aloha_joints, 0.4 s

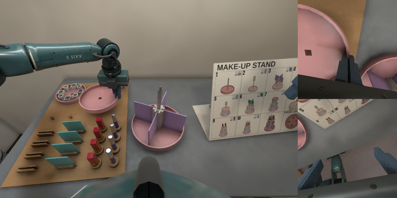R joints 137 80 -102 121 -64 115 -125, 302 -351 320, -1 -1 -100, -16 -99 1, 110. L joints 94 27 -104 79 -84 79 -131, 538 137 96, 0 0 -100, -3 -100 0, 2. Torso joints 318. Base. Camera 111 0 499, 71 0 -70, 0 -100 0
[1.644, 0.468, -1.814, 1.370, -1.467, 1.380, -2.284, 0.02, 2.394, 1.391, -1.783, 2.110, -1.114, 2.011, -2.180, 1.00, 0.318, 0.000, 0.000, 0.000]

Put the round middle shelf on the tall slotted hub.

[1.778, 0.451, -1.782, 1.410, -1.371, 1.485, -2.276, 0.00, 2.395, 1.389, -1.782, 2.109, -1.112, 2.013, -2.180, 1.00, 0.317, 0.000, 0.000, 0.000]
